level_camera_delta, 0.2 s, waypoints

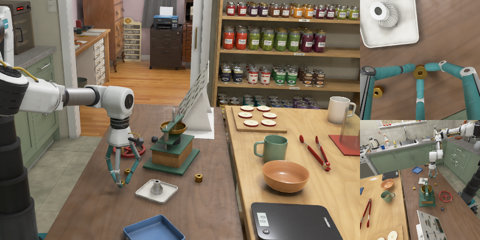R -176 665 1108, 0 100 0, -90 0 -44, 21, tips 0 -16 198, 15 8 199, -15 10 199. Base. Camera 700, 1 37 93, 100 -3 0

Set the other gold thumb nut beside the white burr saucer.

R500503501500500500485t500508498i486494495m513493496 B500500500
